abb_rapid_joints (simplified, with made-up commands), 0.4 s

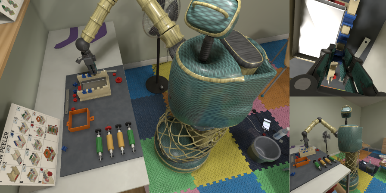R joints 148 41 10 111 -54 -51 25, 665 -400 122, -1 2 -100, 3 -100 -2, 23. Torso joints 553. Base. Camera 434 568 1012, -9 -58 -81, -98 20 -4
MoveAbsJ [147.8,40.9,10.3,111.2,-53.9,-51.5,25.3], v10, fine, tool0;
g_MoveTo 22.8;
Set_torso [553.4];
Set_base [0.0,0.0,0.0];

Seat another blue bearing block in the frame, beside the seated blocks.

MoveAbsJ [146.9,40.7,10.1,111.3,-54.3,-50.4,25.5], v30, fine, tool0;
g_MoveTo 11.8;
Set_base [-0.1,0.0,0.0];
